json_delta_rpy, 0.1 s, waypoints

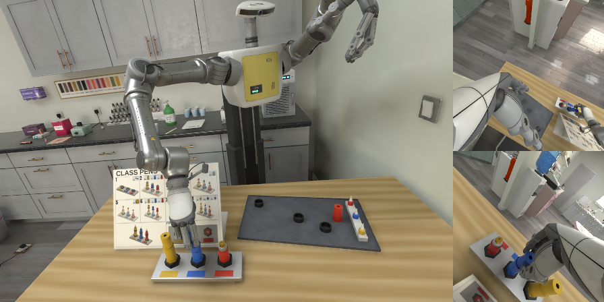R 595 -614 115, 0 0 -100, 94 -34 0, 29, tips 15 28 135, 25 73 136, 7 73 135, -11 44 71. L 693 -204 586, -42 -54 -73, -79 -17 59, 104, tips 9 10 133, 25 -112 135, 6 -113 135, -11 -113 131. Base. Camera 1109 -708 593, -83 38 -40, 46 88 -12

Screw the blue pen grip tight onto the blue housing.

{"right": {"position": {"x": 0.1, "y": 0.0, "z": -0.1}, "rotation": {"roll": 0.1, "pitch": 0.1, "yaw": 1.8}, "grip": 0.19, "thumb": {"thumb_x": 1.0, "thumb_y": 5.7, "thumb_z": 0.0}, "index": {"index_x": 0.0, "index_y": -5.6, "index_z": 0.0}, "middle": {"middle_x": 0.0, "middle_y": -4.5, "middle_z": 0.0}, "ring": {"ring_x": 0.0, "ring_y": -0.1, "ring_z": -0.6}}, "left": {"position": {"x": 0.2, "y": 0.5, "z": 0.0}, "rotation": {"roll": 0.2, "pitch": -0.2, "yaw": -0.6}}}
